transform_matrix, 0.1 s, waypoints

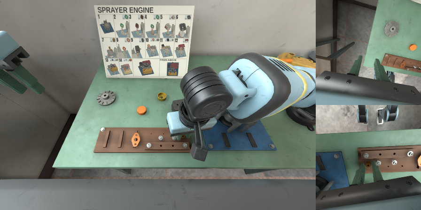R 352 -82 33, 0 0 -100, -18 98 0, 21. L 413 319 188, 0 0 -100, 0 -100 0, 36. Base. Head 0 54. Camera 212 0 398, 58 0 -81, 0 -100 0
right matrix: -0.984 -0.180 0.004 0.352 -0.180 0.984 0.000 -0.082 -0.004 0.000 -1.000 0.033; gripper: 0.021
left matrix: 1.000 -0.002 0.004 0.413 -0.002 -1.000 0.002 0.319 0.004 -0.002 -1.000 0.188; gripper: 0.036
base: 0.000 0.000 0.000
head: 0.000 0.951

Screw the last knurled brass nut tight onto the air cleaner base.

right matrix: -0.984 -0.180 0.005 0.352 -0.180 0.984 0.000 -0.082 -0.005 -0.001 -1.000 0.029
base: 0.000 0.001 0.000
head: 0.006 0.943
